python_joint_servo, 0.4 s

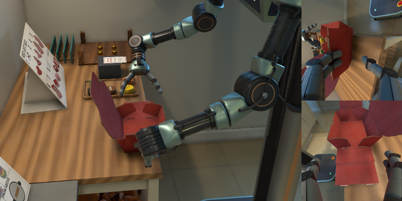R joints 15 17 53 69 -85 -22, 463 -206 76, 1 79 -61, 100 -1 0, 126, tips 0 -83 141, 12 82 142, -12 82 142. L joints 15 15 58 62 -86 -107, 473 195 83, -1 -74 -67, 0 67 -74, 45, tips 0 31 145, 12 -31 147, -12 -30 147. Torso joints 915. Base. Camera 554 1179 834, -8 -86 -50, -100 10 0
right.servo_j([0.264, 0.292, 0.929, 1.201, -1.487, -0.383])
right.gripper.move(0.126)
right.move_thumb(0.000, -0.083, 0.141)
right.move_index(0.012, 0.082, 0.142)
right.move_middle(-0.012, 0.082, 0.142)
left.servo_j([0.268, 0.259, 1.013, 1.090, -1.499, -1.873])
left.gripper.move(0.045)
left.move_thumb(0.000, 0.031, 0.145)
left.move_index(0.012, -0.031, 0.147)
left.move_middle(-0.012, -0.030, 0.147)
torso.move(0.915)
base.move(0.000, 0.000, 0.000)

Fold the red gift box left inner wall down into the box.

right.servo_j([0.321, 0.246, 0.805, 1.129, -1.437, -0.440])
right.move_thumb(0.000, -0.102, 0.125)
right.move_index(0.012, 0.103, 0.129)
right.move_middle(-0.012, 0.102, 0.129)
left.move_index(0.012, -0.031, 0.146)
